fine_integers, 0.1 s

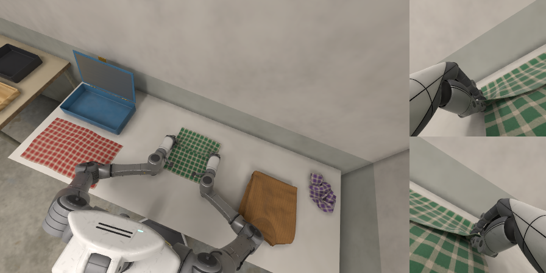R 659 -132 826, 57 9 -81, 82 -6 57, 0, tips 18 48 132, 25 61 135, 6 58 134, -11 56 131. L 659 126 826, 57 -9 -81, -82 -6 -57, 0, tips 17 -44 135, 24 -56 136, 6 -52 135, -11 -51 132. Base. Camera 142 -114 1982, 48 6 -87, 36 -92 14
65865,-13182,82590,19343,18787,7021,0,1825,4774,13215,2485,6121,13499,593,5805,13444,-1107,5591,13131,65903,12568,82584,-19364,18759,-7032,0,1742,-4430,13512,2438,-5605,13614,561,-5241,13507,-1142,-5104,13151,0,0,0

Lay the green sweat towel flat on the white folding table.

65827,-13472,82589,19344,18786,7022,0,1925,5974,12815,2285,5121,13199,565,5440,13291,-1108,5587,13133,65875,12377,82584,-19360,18759,-7032,0,1942,-6530,12712,2238,-4305,13114,561,-4841,13307,-1141,-5143,13154,-6,5,0
